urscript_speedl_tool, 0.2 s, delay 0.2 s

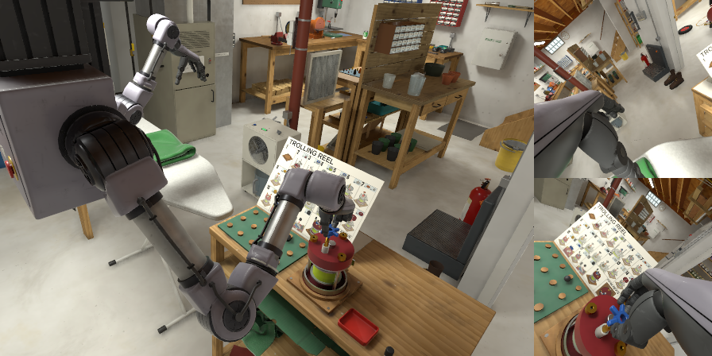R 210 585 748, 8 100 5, 47 -8 88, 25, tips 15 25 124, 23 71 125, 5 59 125, -12 43 56, -28 40 50. L -272 390 1379, 0 100 0, -73 0 -68, 96, tips 15 12 123, 26 -105 124, 5 -106 125, -16 -106 122, -40 -102 103. Base. Camera 805, 4 51 86, 100 -7 0

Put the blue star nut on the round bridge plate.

speedl(in_tool([0.006, -0.009, 0.076, 0.00, 0.00, 0.00]), a=5) # right
rq_move(236) # right
set_thumb([0.000, 0.000, 0.000]) # right
set_index([0.000, 0.000, 0.000]) # right
set_middle([0.000, 0.000, 0.000]) # right
set_ring([0.000, 0.000, 0.000]) # right
set_little([0.000, 0.000, 0.000]) # right
speedl(in_tool([0.000, 0.000, 0.000, 0.00, 0.00, 0.00]), a=5) # left
rq_move(0) # left
set_thumb([0.000, 0.000, 0.000]) # left
set_index([0.000, 0.000, 0.000]) # left
set_middle([0.000, 0.000, 0.000]) # left
set_ring([0.000, 0.000, 0.000]) # left
set_little([0.000, 0.000, 0.000]) # left
set_base([0.000, 0.000, 0.00])
